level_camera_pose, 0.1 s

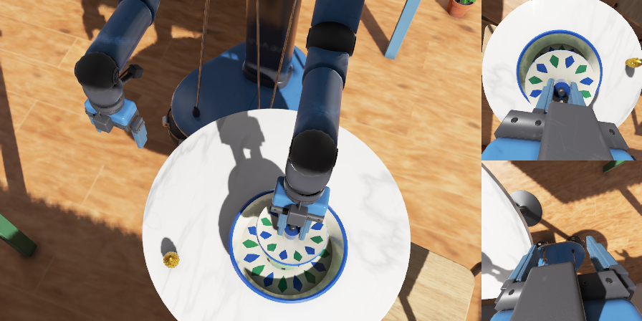R -258 983 567, 0 100 0, -92 0 39, 94. L 110 922 321, -6 97 -23, -97 0 23, 31. Camera 1067, 1 89 45, 100 -1 0
R436746392500600500408500539094 L527731330494597477403500523031

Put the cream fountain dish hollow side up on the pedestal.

L527731330494597477403500523050
